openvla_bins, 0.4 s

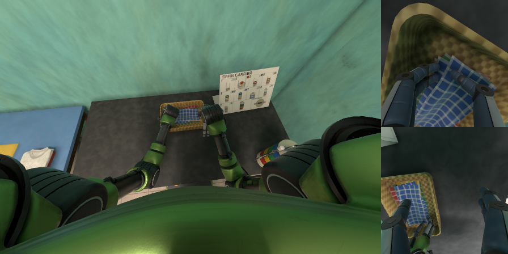R 83 -20 762, 0 43 90, 9 90 -43, 126, tips 0 -75 145, 12 74 147, -12 74 147. L -144 -43 949, 0 43 90, -49 -79 37, 20, tips 0 19 146, 12 -18 146, -12 -18 147. Base. Camera 867, 0 -43 -90

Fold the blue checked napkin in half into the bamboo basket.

128 128 128 128 128 128 255 128 128 128 128 128 128 128 128 128 128 129 131 128 128 128 41 128 128 128 128 128 128 128 128 128 128 128 128
